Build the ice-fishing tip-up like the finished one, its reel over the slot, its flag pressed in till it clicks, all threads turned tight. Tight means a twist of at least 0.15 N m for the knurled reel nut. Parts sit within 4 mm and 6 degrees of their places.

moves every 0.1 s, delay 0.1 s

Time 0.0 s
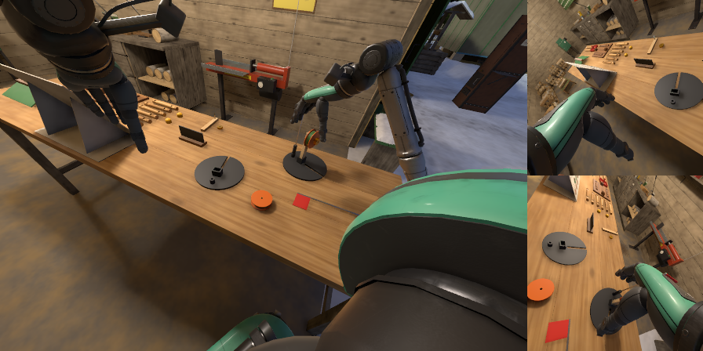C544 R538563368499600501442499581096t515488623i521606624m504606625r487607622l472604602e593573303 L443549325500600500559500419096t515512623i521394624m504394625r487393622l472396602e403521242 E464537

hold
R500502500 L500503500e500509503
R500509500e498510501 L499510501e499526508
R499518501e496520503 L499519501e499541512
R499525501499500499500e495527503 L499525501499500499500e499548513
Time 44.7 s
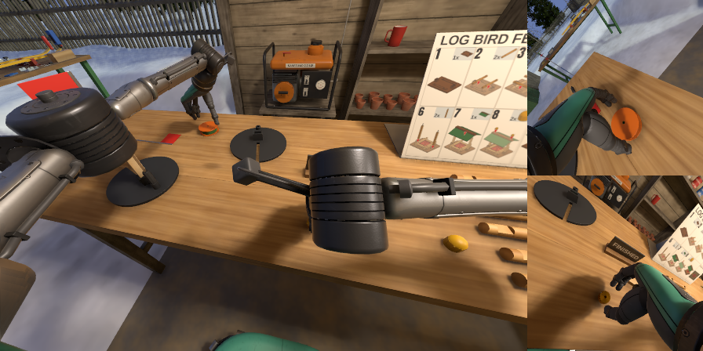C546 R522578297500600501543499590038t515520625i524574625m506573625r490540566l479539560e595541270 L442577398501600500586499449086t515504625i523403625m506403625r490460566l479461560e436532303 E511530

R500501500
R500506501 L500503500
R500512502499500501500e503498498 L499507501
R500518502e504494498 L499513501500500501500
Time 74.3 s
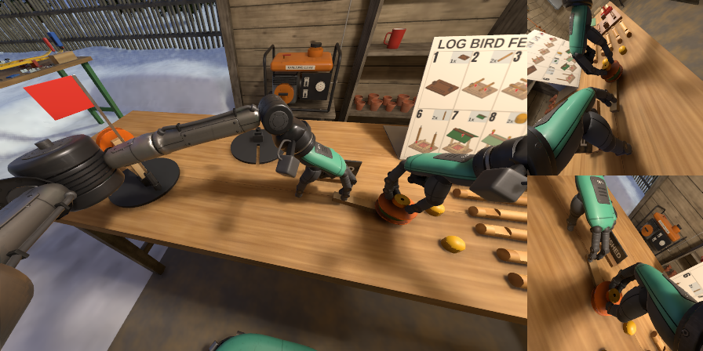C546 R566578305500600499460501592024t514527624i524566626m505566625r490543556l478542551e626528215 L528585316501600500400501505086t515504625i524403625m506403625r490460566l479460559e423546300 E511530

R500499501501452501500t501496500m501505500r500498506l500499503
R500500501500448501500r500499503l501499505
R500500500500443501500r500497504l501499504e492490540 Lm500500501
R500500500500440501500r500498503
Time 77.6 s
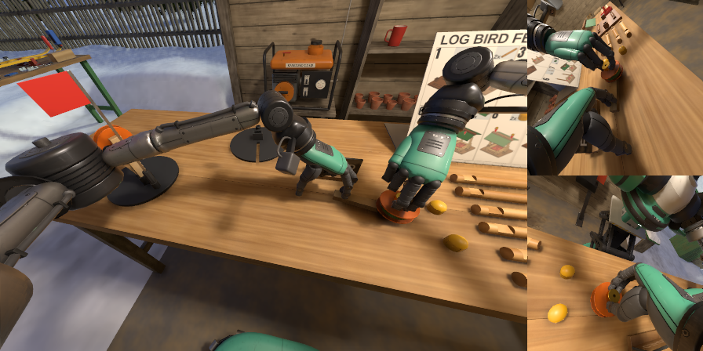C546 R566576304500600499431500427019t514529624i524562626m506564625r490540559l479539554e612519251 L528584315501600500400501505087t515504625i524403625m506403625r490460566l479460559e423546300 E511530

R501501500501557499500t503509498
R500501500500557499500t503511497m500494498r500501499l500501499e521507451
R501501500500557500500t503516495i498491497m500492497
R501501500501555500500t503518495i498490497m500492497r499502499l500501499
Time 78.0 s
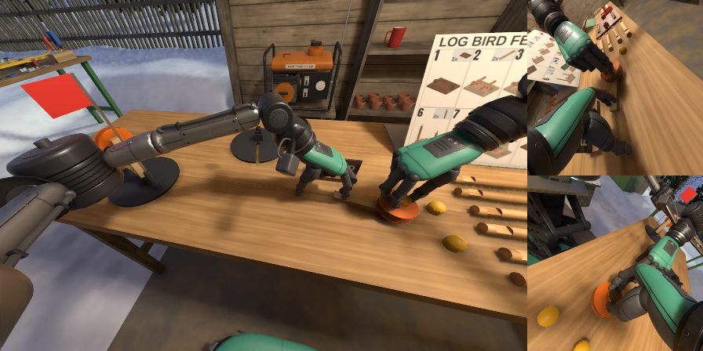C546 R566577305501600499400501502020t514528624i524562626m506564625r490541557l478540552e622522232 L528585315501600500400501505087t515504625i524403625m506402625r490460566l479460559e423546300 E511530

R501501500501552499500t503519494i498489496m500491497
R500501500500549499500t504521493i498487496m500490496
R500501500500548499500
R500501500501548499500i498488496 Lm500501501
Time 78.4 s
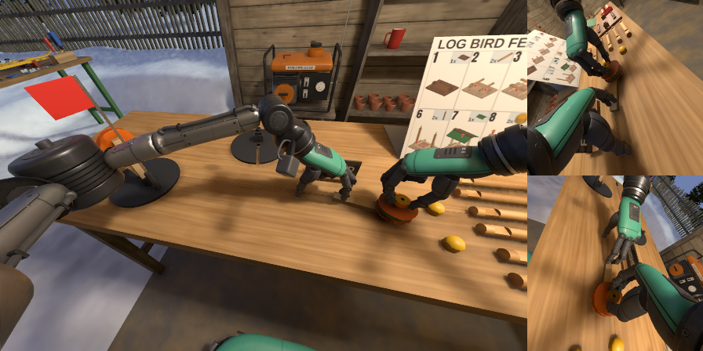C546 R566578305500600499436501577019t514529624i524562626m506563625r490543556l478541551e626527215 L528585316501600500400501505087t515504625i524403625m506402625r490460566l479460559e423546300 E511530

R501501499501548498500
R501501500501540499500t504519494i498489496m500491497
R501501501500521499500t503518495
R500500500500506499500t503517495i498490497m499492497
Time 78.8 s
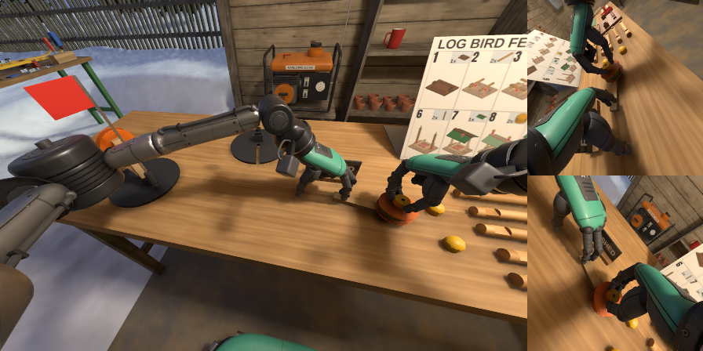C546 R567578305499600500488500599019t515529624i524562626m506563625r490543556l478541551e626527216 L528585316501600500400501505087t515504625i524403625m506402625r490460566l479460559e423546300 E511530

Rt503516495m499493497
Rt503515496i498491498m500494498
Rt501508498i499495499m500496499
R501501500499498500500t500501500i500499500m501500500
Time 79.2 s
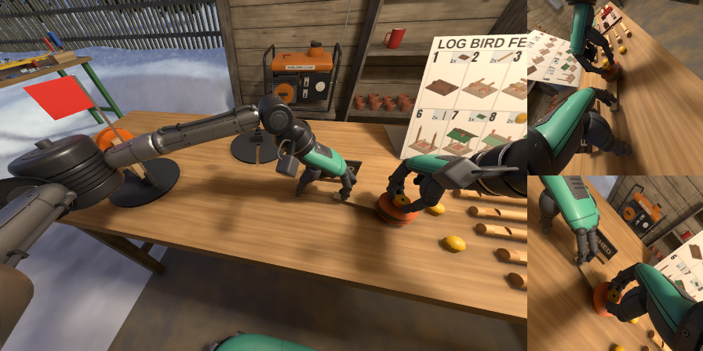C546 R566578305500600500494500600019t515529624i524562626m506563625r490543556l478541551e626526217 L528585316501600500400501505087t515504625i524403625m506402625r490460566l479460559e423546300 E511530

R500501500499493500500t500499500i500501500m500501500 Lm500502500
R500501500500484500500t500499500m500502500
R500501500500473501500t499498500i500502500m500502500
R500500500500463501500t499497500i500502500m500502500
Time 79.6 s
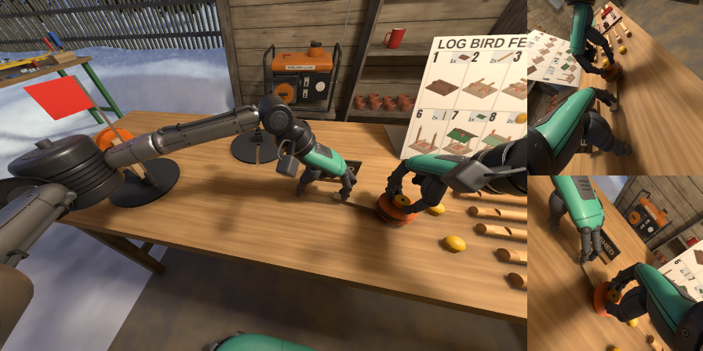C546 R566578305500600500482500598023t516527624i525564626m506565625r490543556l478541551e626527216 L528585316501600500400501505087t515504625i524403625m506402625r490460566l479460559e423546300 E511530

R500500501500456501500t499494500i500509499m500507500r500498502l500499501
R501500501500453501500i499508499m500506500r500498506l501498505
R500499501501451501500t500497500i499506499r500500505l500499504
R500499500501447501500r500499503l501499503
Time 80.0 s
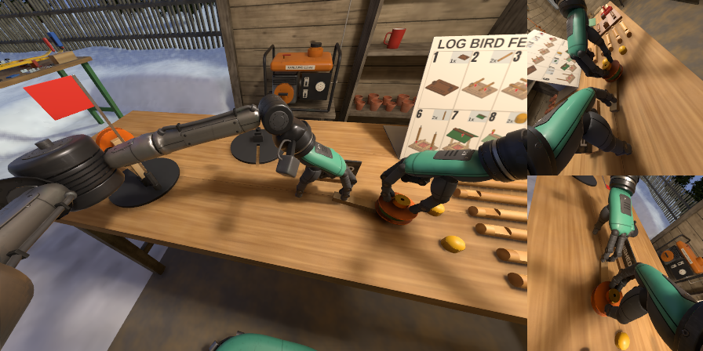C546 R567578305500600499429501571034t515522624i524571625m506571625r490541558l478540552e626528217 L528585316501600500400501505087t515504625i524403625m506402625r490460566l479460559e423546300 E511530

R500500500500443501500r500500502l500500502 Lm499502501
R499500500500440501500r500500502
R499500500500439501500r500500502l500500502e481494553
R499500500500439501500r500500502 Lm500502502
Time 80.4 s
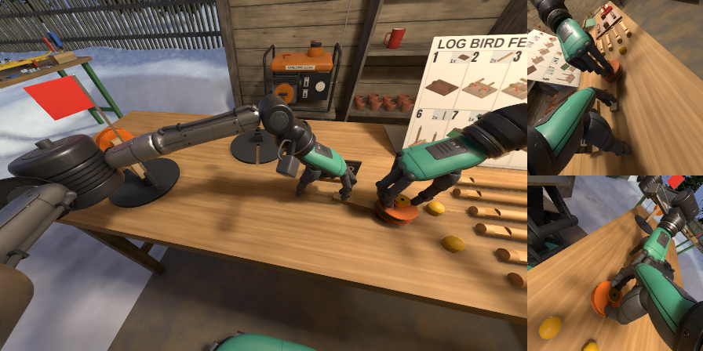C546 R566578305500600500400500497036t515521624i524573625m506572625r490541562l478540556e622526233 L528585316501600500400501505087t515504625i524403625m506402625r490460566l479460559e423546300 E511530

R500500501500440500500r500500502l501500502e474495548
R500499501500440500500r500500502e471489543
R500500500500439499500
R500500500500439499500l500500501e474491529
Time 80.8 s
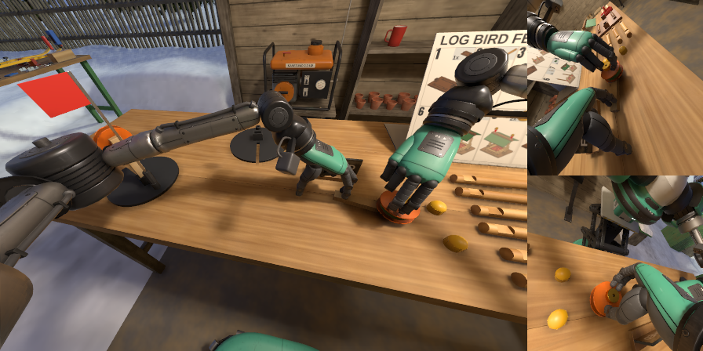C546 R566577305499600500439500421036t515521624i524573625m506572625r490541565l479539558e612522252 L528584315501600500400501505086t515504625i524403625m507403626r490460566l479460559e423546300 E511530

R501500500500442499500r500499501e477485521
R501499500500462499500 Lm499502500
R501499500500485499500
hold
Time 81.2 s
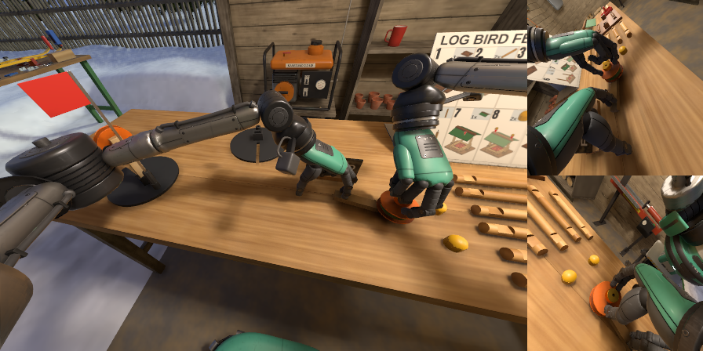C546 R566577305499600500510500401036t515521624i524573625m506572625r490540566l478539559e603518261 L528584315501600500400501505087t515504625i524403625m506402626r490460566l479460559e423546300 E511530

R501500500500500499500
R500500500t500502500i500499500m500498500
Rt500505500i500494500m500495500
Ri500490500 Lm500502501
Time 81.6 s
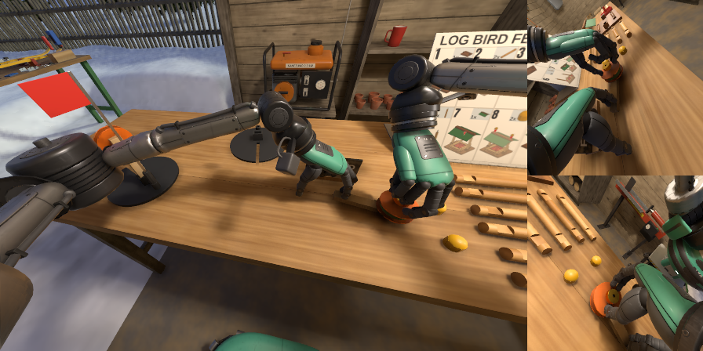C546 R566577305500600500513500401036t515521624i524573625m506572625r490540566l478539559e603518261 L528584315501600500400501505087t515504625i524403625m506402625r490460566l479460559e423546300 E511530

Rt500504500i500494500m500495500
Rt500504500i500496500m500495500
Rt500504500i500501500
Rt500504500
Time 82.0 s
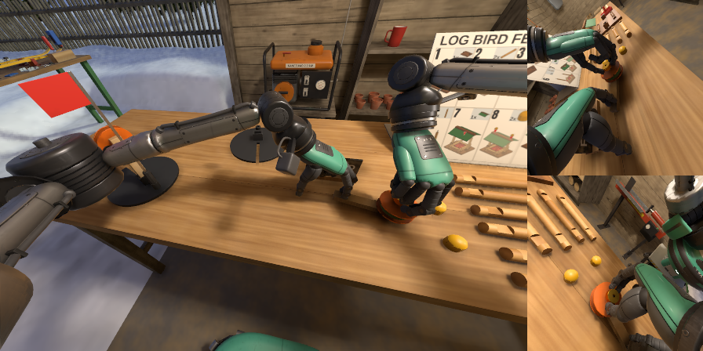C546 R566577305500600500512500401024t515526624i524565625m506566625r490540566l478539559e603518261 L528584315501600500400501505087t515504625i524403625m506402625r490460566l479460559e423546300 E511530

Rt501515496i499493498m500493497r500500499l501500499
Rt504532487i498483495m499484493r500500497l501500498
Rt504537483i497481494m499482491l501500497
R500500500500502500500m499481492r500500497
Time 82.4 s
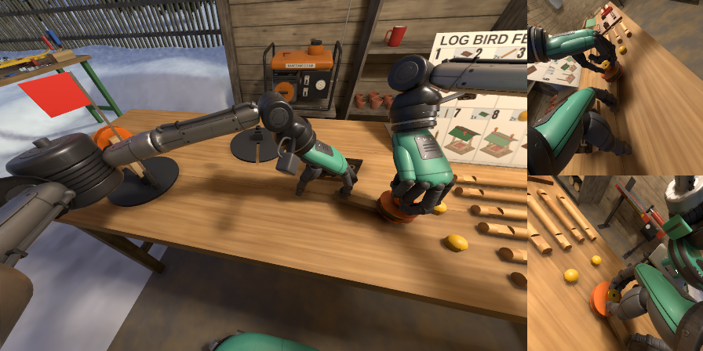C546 R566577305500600500512500401018t515530624i524563625m506563625r490540564l479539558e603518261 L528584315501600500400501505087t515504625i524403625m506402625r490460566l479460559e423546300 E511530

R500500500500520500500t503532486i497483494m500483492r500500497l501500498e505498494
R501500500500542500500t503529488i498484494m500485493r500500497l500500498
R501500500500554499500t502524491i498487496m500488495r500500497l500500498
R501500500500557499500t502520493i498489497m500490496r500500497l500500498e523504474 Lm500503500
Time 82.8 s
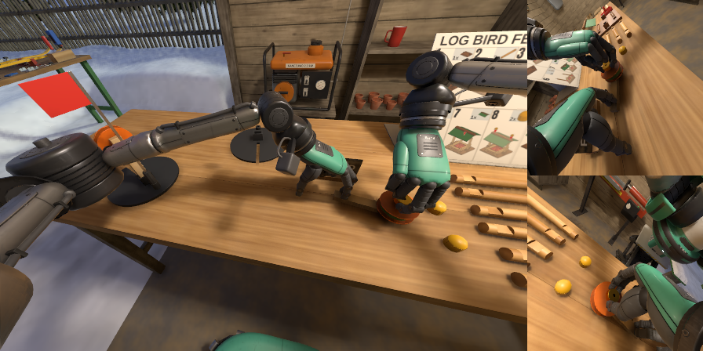C546 R566577305500600500473500404018t515530624i524563625m506563625r490540561l479540555e605518259 L528584315501600500400501505087t515504625i524403625m506402625r490460566l479460559e423546300 E511530

R501500500500557500500t502516495i499492498m500492497r500501497l500501498
R500500500500557500500t502512496i499493498m501493497l500501498e526503461
R500501500500557500500t501510497i499494498m501494498r500501498l500501498
R500501500501557500500r500501498e523504452
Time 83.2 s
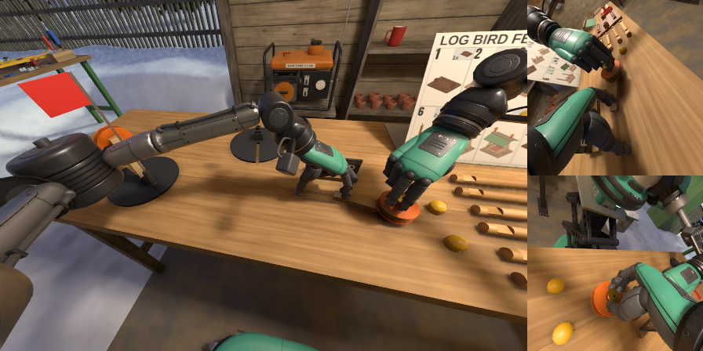C546 R566577305501600499410500456019t515529624i524563625m506564625r490540558l478541553e615520246 L528584315501600500400501505086t515504625i524403625m506403625r490460566l479460559e423546300 E511530

R501501500501557499500t502515496i498493498m500492497r500501499l500501499
R501501500501556499500t503523493i498489497m499488496r500502499 Lm500503501
R501501500500554500500t504524492m499487495
R500501501500551500500m499488495
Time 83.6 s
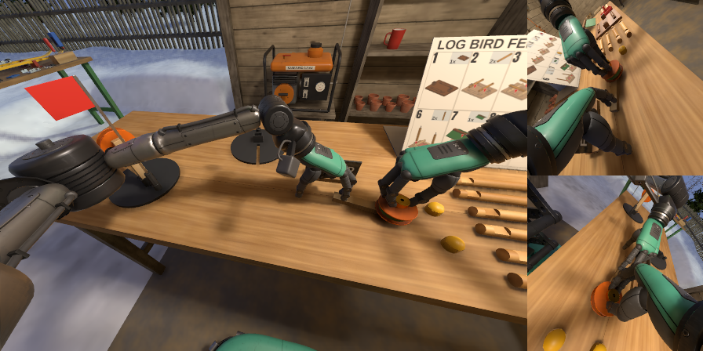C546 R567578305500600499407501536019t514530624i524563625m506563625r490542556l478542551e624524227 L528585316501600500400501505087t515504625i524403625m506402625r490460566l479460559e423546300 E511530

R500501501501549499500t503521493 Lm500503502
R500501500501548499500t502520494i498490497m500490496
R500501500500547499500t502519494i498491497m500491497
R500501500499547499500t502517495i498492498m500492497
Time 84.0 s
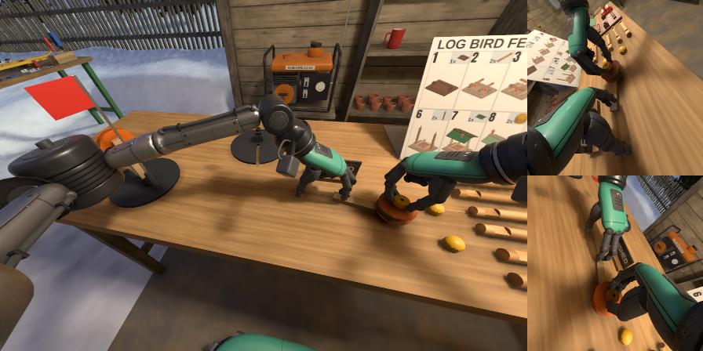C546 R567578305500600500453500588018t515529624i524563625m506563625r490543556l478542551e626528215 L528585316501600500400501505086t515504625i524403625m506403626r490460566l479460559e423546300 E511530

R500501501500537499500t502516495
R500501501501519499500t502515496i498493498m501493497
Rt502514496
R501501500i499494498 Lm500502500
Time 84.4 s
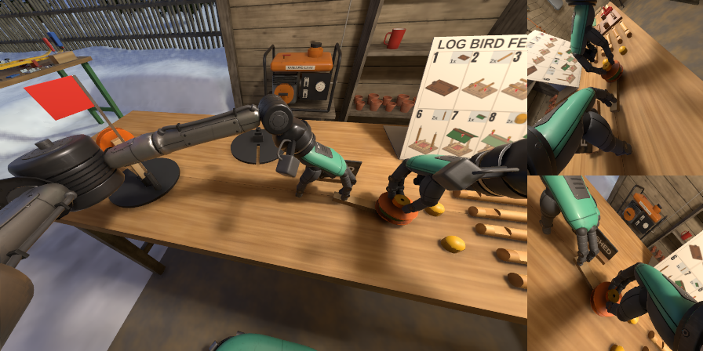C546 R566578305500600501494499600019t514529624i524563625m506563625r490543556l478542551e626526217 L529585316501600500400501505086t515504625i524403625m506403626r490460566l479460559e423546300 E511530

Rt502514496m500494498
R501501500499499500500t501507498i499497499m500497499
R500501500499498500500t499500500i499500500m499500500
R500501500499492500500t500499500i500501500m500501500
R500501500500483500500t500498500i500501500m500501500
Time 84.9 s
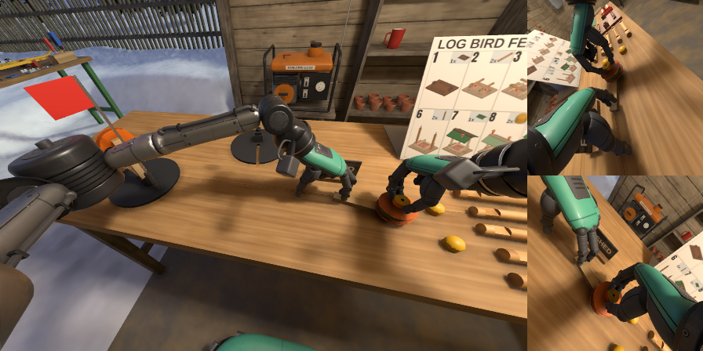C546 R566578305500600500492500600021t515528624i524564625m506564625r490543556l478542551e626526217 L528585316501600500400501505086t515504625i524403625m506403625r490460566l479460559e423546300 E511530

R500501500500472501500t500498500i500502500m501502500
R500500501500462501500t500497500i500502500m500502500 Lm499502501
R500500501500456501500t500494500i500507500m500507500r500500503l500499501
R500499501500453501500t500495500r500499504l501497503
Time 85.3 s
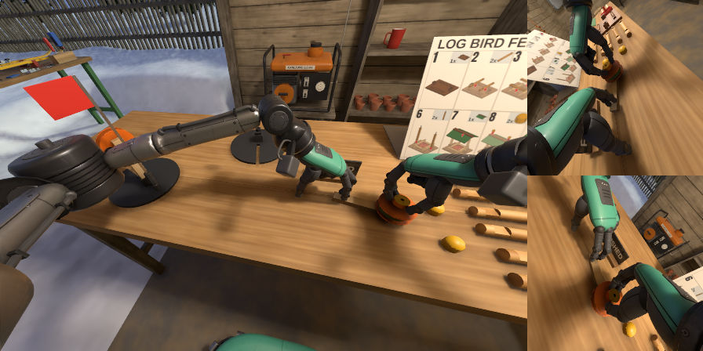C546 R566578305500600499456501590025t515525624i524566625m506566625r490543556l478542551e626528215 L528585316501600500400501505086t515504625i524403625m506403625r490460566l479460559e423546300 E511530

R500499501500451501500t500497500r500497504l501498505
R500500500500447501500r500498505l500499503
R500500500500442501500r500499505l500500502e491491542
R500500500500440501500l500500502
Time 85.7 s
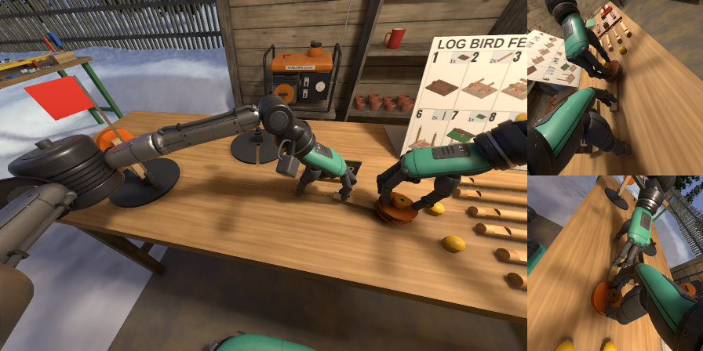C546 R567578305501600499408501538036t515521624i524572625m506572626r490540561l479539555e625527224 L528585316501600500400501505086t515504625i524403625m506403625r490460566l479460559e423546300 E511530

R500499501500439501500e481492550 Lm500502501
R500499501500439501500r500500502
R499500500500439501500l500500502e473495548
R499501500500440500500
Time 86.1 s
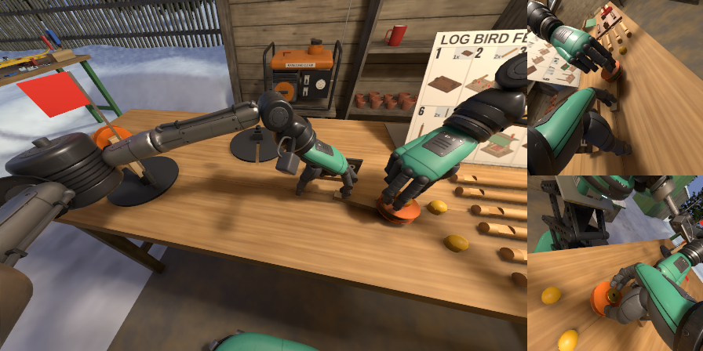C546 R566577305500600500412500453036t515521624i524572625m506572626r490540565l478539557e617523243 L528584315501600500400501505086t515504625i524403625m506403625r490460566l479460559e423546300 E511530

R500500500500440499500e473494535
R501500500500439499500l501500501e475492528 Lm500502500
R501499500500443499500e477485521
R501500500499464499500
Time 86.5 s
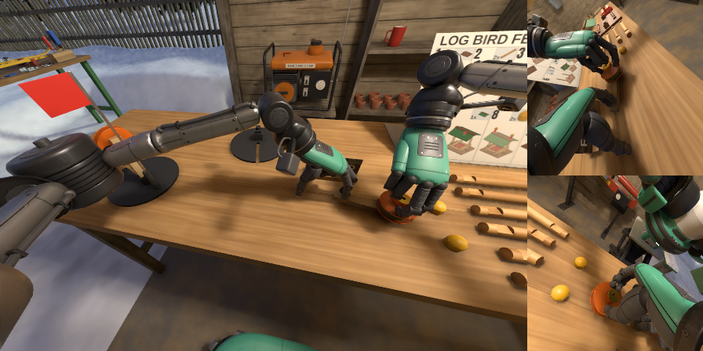C546 R566577305499600500481500402036t515521624i524572625m506572626r490540566l478539559e606521258 L528584315501600500400501505086t515504625i524403625m506403625r490460566l479460559e423546300 E511530

hold
R501501500500498499500 Lm500502501
hold
Rt500503500i500497500m500497500
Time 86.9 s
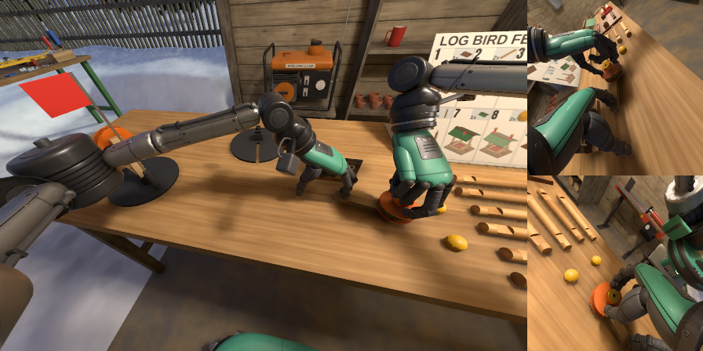C546 R566577305499600499513499401036t515521624i524572625m506572626r490540566l479539559e603518261 L528584315501600500400501505086t515504625i524403625m506403625r490460566l479460559e423546300 E511530

Rt500505500i500495500m500495500
Rt500505500i500495500m500495500
Rt500505500i500495500m500494500
Rt500504500i500495500m500495500
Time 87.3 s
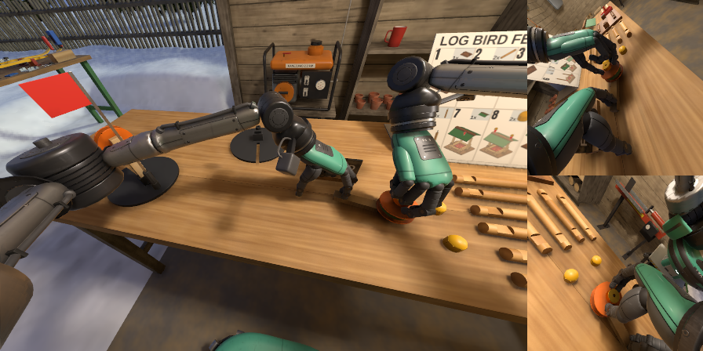C546 R566577305500600500513500401028t515525624i524568625m506568626r490540566l479539559e603518261 L528584315501600500400501505087t515504625i524403625m507403625r490460566l479460559e423546300 E511530

Rt500504500 Lm499502501
Rt501508498i499496499m500496498r500500499
Rt503526490i498488496m499487494r500500497l500500498
R500500500500504500500t505540481i497481492m499481490
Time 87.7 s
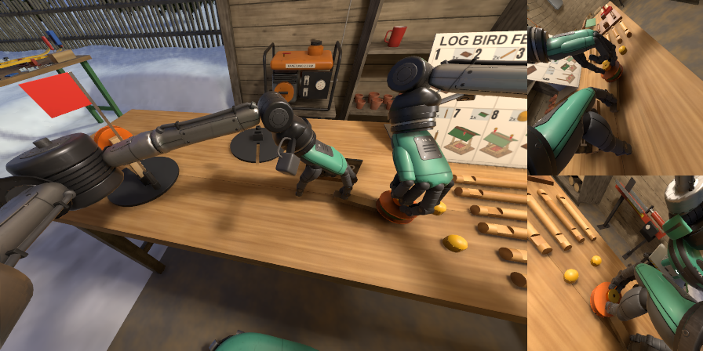C546 R566577305500600500513500401021t515528624i524564625m506565625r490540566l479539559e603518261 L528584315501600500400501505086t515504625i524403625m506403625r490460566l479460559e423546300 E511530

R500500500500523500500t504535484i497483493m499483491r500500497l501500497e505499495
R501499500500544499500i497483494m499482492r500500497
R501499500500554499500t503530487i497484494m500483493l501500497e520502478
R501500500500556500500t503527489i498485495m501485494r500500497
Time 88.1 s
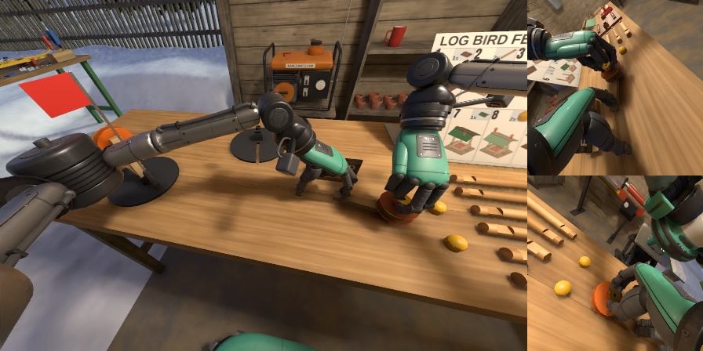C546 R566577305500600500470500405017t515531624i524563625m504564625r491540562l480539556e605518259 L528584315501600500400501505086t515504625i524403625m506403625r490460566l479460559e423546300 E511530

R500499500500557500500t502523491i498487496m501487495l500500498e526504466
R500500500500557499500t502519494i498490497m500489496r499500497l500500498
R500500500501557499500t502515496i498492498m499491497l500500498e526504454 Lm500501501
R500500500501557500500t502513496i499493498m500492497r500501498l500501498
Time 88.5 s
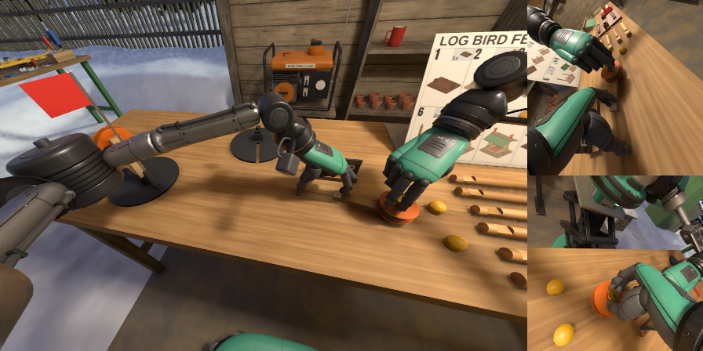C546 R566577305501600499409500458019t514530624i524563625m506564625r490540559l479539553e616520245 L528584315501600500400501505086t515504625i524403625m506403625r490460566l479460559e423546300 E511530

R501500501501556500500t502512497i499494499m500493498e520508451
R501500501500556500500t501511497r500501499
R500500500500554499500t501516496i498492498m500491497r499501499l500501499
R500501500500551499500t502515496i498493498
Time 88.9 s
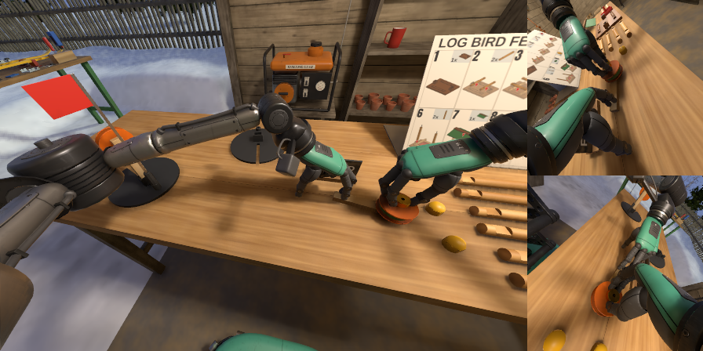C546 R567578305500600499408500538019t515529624i524563626m506564626r490541557l479540552e624524226 L528585316501600500400501505087t515504625i524403625m506402625r490460566l479460559e423546300 E511530

R500501500500548499500t502514496i498494498m500492497r500501499l500501499
R500501500500548499500t502512497i499495498m500493498r500502499
R500501500500548499500t502511497m500494498
R501501500500548499500t502512497
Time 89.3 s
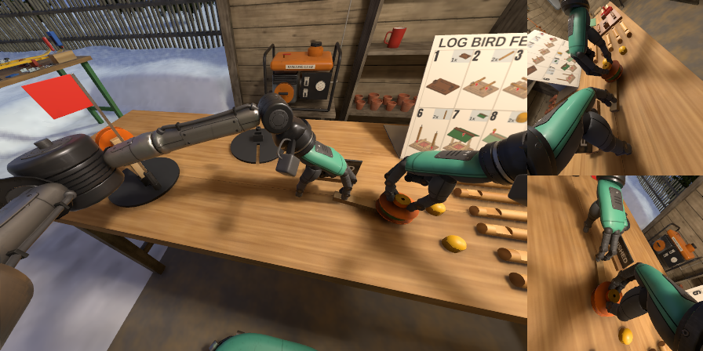C546 R566578305500600499455500589019t514529624i524563625m507564626r490542556l478541551e626527215 L528585316501600500400501505087t515504625i524403625m506402625r490460566l479460559e423546300 E511530

R501500500500535499500t502513496m499493497
R500500500500516499500t502514496i498494498m499492497
Rt502515496i498493498m500491497
Rt503517495i498492498
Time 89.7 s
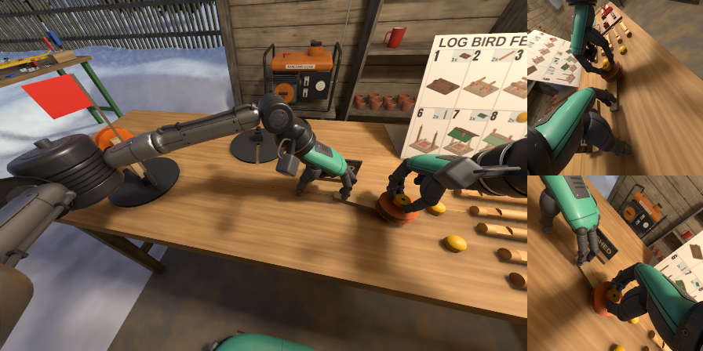C546 R566577305500600500494500600019t515529624i524563625m506564625r490543556l478541551e626526217 L528585315501600500400501505087t515504625i524403625m506402625r490460566l479460559e423546300 E511530

Rt503519494i499491497m500490496
Rt502518494
R501501500i499492497
Rt502517495
Rt502518494
Rt502520494i498491497m500490496
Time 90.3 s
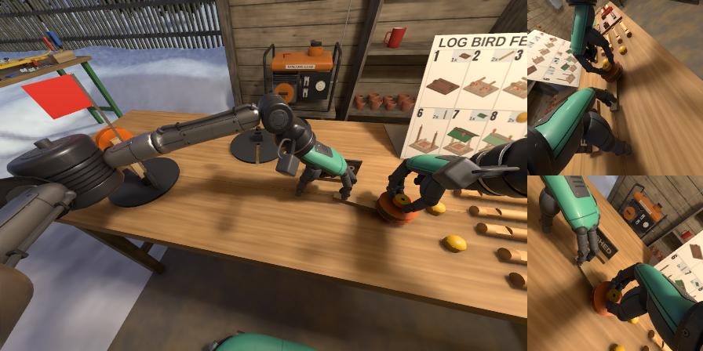C546 R567578305500600500493500600019t515530624i524563625m506564625r490543556l478541551e626526217 L528585315501600500400501505087t515504625i524403625m506402625r490460566l479460559e423546300 E511530

Rt502520493i498490497m500489496 Lm500502500
Rt502521493
Rt501514496i498493498m500493497
R500500500500498500500t500503499i500498499m500498499
R500500500500494500500t500499500i500501500m500501500
R501501500500486501500t500499500i500502500m500501500
R500501500500476501500t500498500i500502500m500502500 Lm500502501
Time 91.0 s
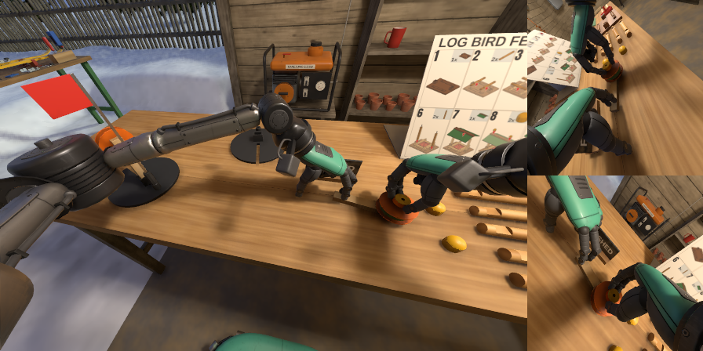C546 R566578305500600500487500599022t516528624i525564625m506565625r490543556l478541551e626526216 L528585315501600500400501505087t515504625i524403625m506402625r490460566l479460559e423546300 E511530

R500500500500465501500t499498500i500502500m500502500
R500500500500457501500t499493500i500506500m500507500r500499502l500499501
R500500500500453501500t499494500m500508500r500497503l501497503
R500499501500452501500t500496500i499505500m500506500r500498506l500498505
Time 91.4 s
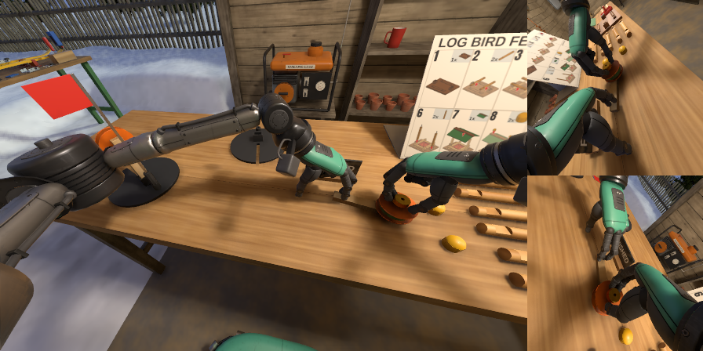C546 R567578305500600499438500579030t515524624i525569625m506569625r490542557l478541551e626528214 L528585316501600500400501505086t515504625i524403625m506403625r490460566l479460559e423546300 E511530

R500500501500448501500m500503500r500499504
R500500500500443501500m500500501r500500503l500500503e492489540 Lm500502502
R499500500501440501500m500499500r500500502
R500499501501440501500r500500502l501500502
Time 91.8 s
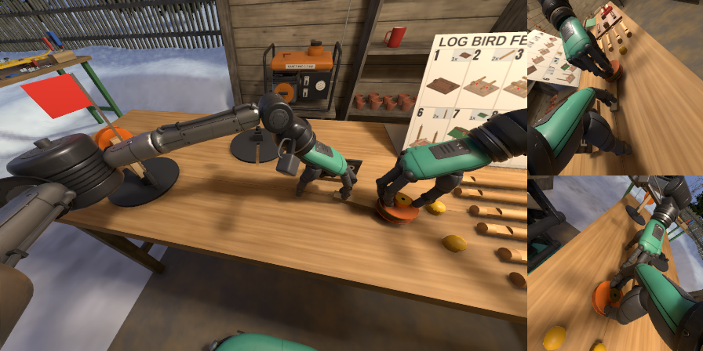C546 R567577305500600500400500501036t515521624i524572625m506573626r490540562l478539556e622524232 L528584315501600500400501505086t515504625i524403625m506403626r490460566l479460559e423546300 E511530

R500500500500440501500r500500502e478494551
R500500500499440500500r500500502l501500502
R499500500500439500500r500500502e472493544 Lm500502500
R499500500500439500500r500500502l500500502
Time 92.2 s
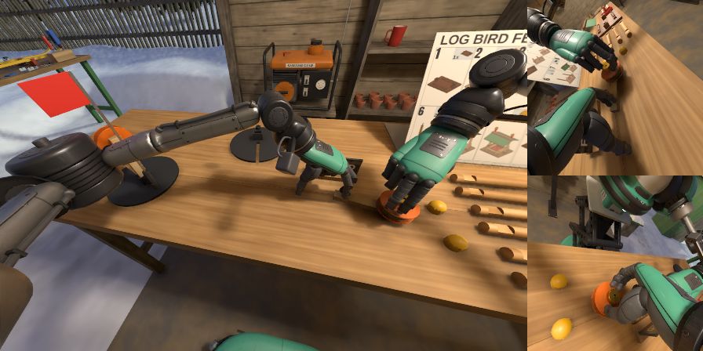C546 R566577304499600500427500431036t515521624i524572625m506572625r490540564l479539558e615522247 L528584315501600500400501505086t515504625i524403625m506403626r490460566l479460559e423546300 E511530

R500500500500440500500e474494531
R501501500500441499500e476489524
R501500500500457499500e482486515
R500499500500480499500
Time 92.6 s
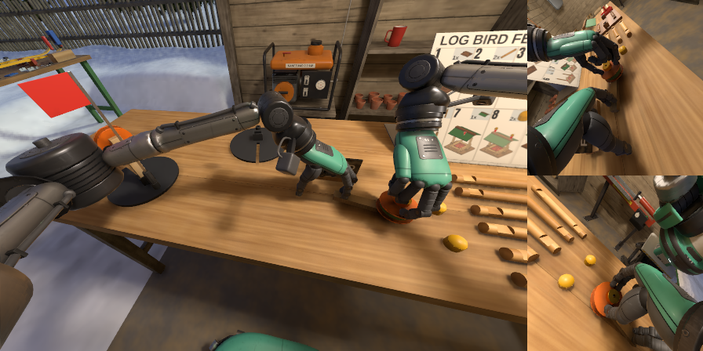C546 R566577304499600500504500400036t515521624i524572625m506572625r490540566l479539560e605520260 L528584315501600500400501505086t515504625i524403625m507403625r490460566l479460559e423546300 E511530

R501500500 Lm500502501
R501500500500500499500
Rt500501500m500499500
Rt500505500i500494500m500495500
Ri500491500
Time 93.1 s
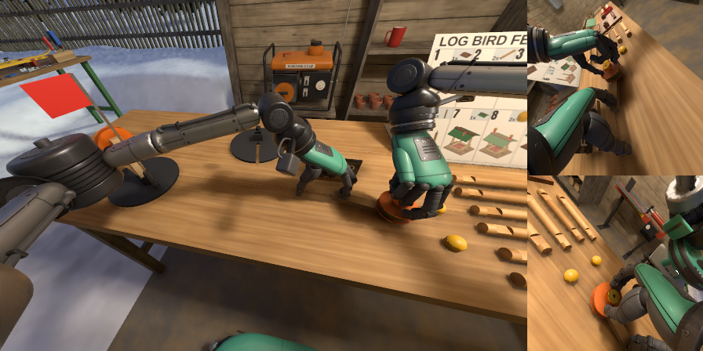C546 R566577304500600500513500401036t515521624i524572625m506572625r490540566l479539560e603518261 L528584315501600500400501505086t515504625i524403625m507403625r490460566l479460559e423546300 E511530

Rt500504500i500496500m500495500
Rt500504500i500496500m500495500
Rt500504500i500497500m500495500
Rt500506499i499497500m500498499l500500499
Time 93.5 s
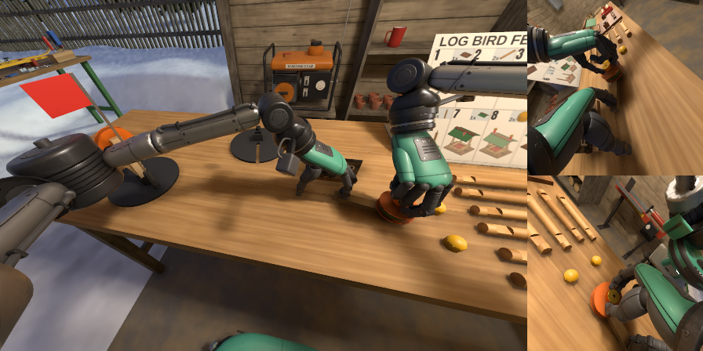C546 R566577305500600500513500401025t515526624i524566625m506566625r490540566l479539560e603518261 L528584315501600500400501505086t515504625i524403625m507403625r490460566l479460559e423546300 E511530

Rt502523493i498490497m499491496r500500498l500501498
Rt504539482i497482493m499483491r500500497l501500497
R500500500500516500500t505540480i497480492m499482491l501501497
R501500500500539500500t505539481i497479492m500480491r500500497e512503489 Lm499502500
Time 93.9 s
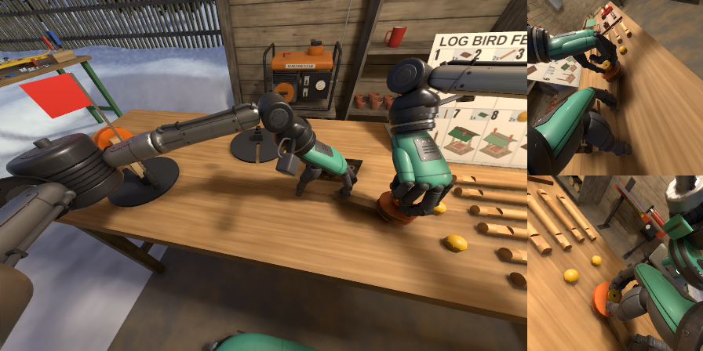C546 R566578304500600500510500401018t515530624i523563625m506564624r490540564l479539558e603518261 L528584315501600500400501505086t515504625i524403625m507403625r490460566l479460559e423546300 E511530

R501500500500553499500t504536483r500500497l501500498
R501500500500557499500t504533485i498481493m499483493l500500498e523504474
R501500501501557500500t503528488i499485494m497485494r500500497l500500498
R501500501501557500500t502522492i499489496m498489496l500500498e526503462
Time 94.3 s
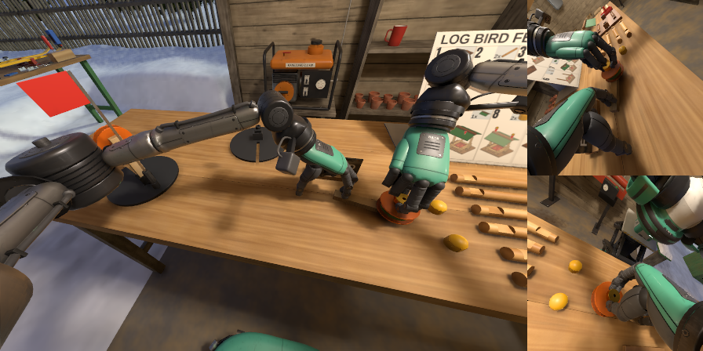C546 R566577304501600499448500415018t515530624i523563625m508564625r490540561l479540555e610519254 L528584315501600500400501505086t515504625i524403625m506403625r490460566l479460559e423546300 E511530

R500501500500557500500t502516495i499492497m500492497r500501497l500501498
R500501500500557500500t502512497i499494498m501493498l500501498e524505453 Lm500502501
R501501500500557499500t502511497m500494498r500501498l500501498
R501501500500557499500t502513496i499493498m500492497
